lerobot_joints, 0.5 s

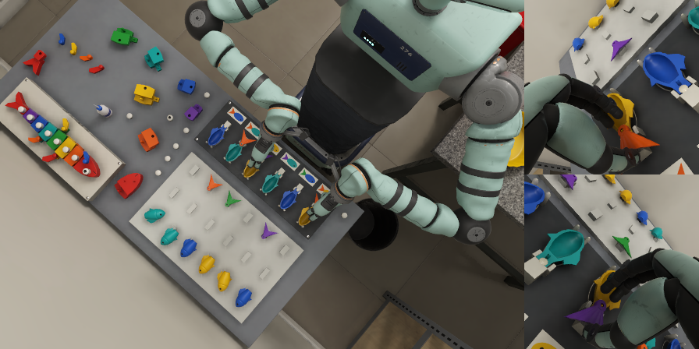R joints 70 45 -76 121 60 -101 122, 465 -70 844, 5 1 -100, 100 6 5, 35, tips 13 15 104, 20 62 105, 5 63 105. L joints 52 52 -58 126 58 -105 112, 463 145 844, 4 0 -100, -100 -3 -4, 34, tips 13 -16 105, 20 -62 106, 5 -62 105. Torso joints 220. Base. Camera 569 23 1838, -7 -6 -100, -67 74 0
{"right_j1.pos": 70.3, "right_j2.pos": 45.2, "right_j3.pos": -76.4, "right_j4.pos": 120.6, "right_j5.pos": 59.6, "right_j6.pos": -100.8, "right_j7.pos": 122.0, "right_grip.pos": 44, "right_thumb_x.pos": 13.1, "right_thumb_y.pos": 14.5, "right_thumb_z.pos": 104.1, "right_index_x.pos": 19.8, "right_index_y.pos": 62.0, "right_index_z.pos": 105.3, "right_middle_x.pos": 5.0, "right_middle_y.pos": 62.5, "right_middle_z.pos": 105.5, "left_j1.pos": 52.0, "left_j2.pos": 52.2, "left_j3.pos": -57.9, "left_j4.pos": 125.7, "left_j5.pos": 57.8, "left_j6.pos": -104.8, "left_j7.pos": 111.8, "left_grip.pos": 42, "left_thumb_x.pos": 12.8, "left_thumb_y.pos": -15.5, "left_thumb_z.pos": 104.8, "left_index_x.pos": 20.1, "left_index_y.pos": -62.1, "left_index_z.pos": 105.5, "left_middle_x.pos": 5.4, "left_middle_y.pos": -61.7, "left_middle_z.pos": 105.3, "t1.pos": 219.9, "forward.pos": 0.0, "left.pos": 0.0, "turn_left.pos": 0.0}

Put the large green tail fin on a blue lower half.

{"right_j1.pos": 71.4, "right_j2.pos": 45.7, "right_j3.pos": -75.5, "right_j4.pos": 121.2, "right_j5.pos": 61.7, "right_j6.pos": -101.7, "right_j7.pos": 122.0, "right_grip.pos": 44, "right_thumb_x.pos": 13.2, "right_thumb_y.pos": 14.8, "right_thumb_z.pos": 104.9, "right_index_x.pos": 19.8, "right_index_y.pos": 64.0, "right_index_z.pos": 105.3, "right_middle_x.pos": 5.0, "right_middle_y.pos": 64.5, "right_middle_z.pos": 105.5, "left_j1.pos": 52.9, "left_j2.pos": 52.6, "left_j3.pos": -57.2, "left_j4.pos": 126.5, "left_j5.pos": 60.0, "left_j6.pos": -106.3, "left_j7.pos": 112.4, "left_grip.pos": 41, "left_thumb_x.pos": 12.6, "left_thumb_y.pos": -16.1, "left_thumb_z.pos": 104.8, "left_index_x.pos": 20.1, "left_index_y.pos": -62.3, "left_index_z.pos": 105.5, "left_middle_x.pos": 5.3, "left_middle_y.pos": -61.5, "left_middle_z.pos": 105.2, "t1.pos": 219.9, "forward.pos": 0.1, "left.pos": 0.0, "turn_left.pos": 0.0}
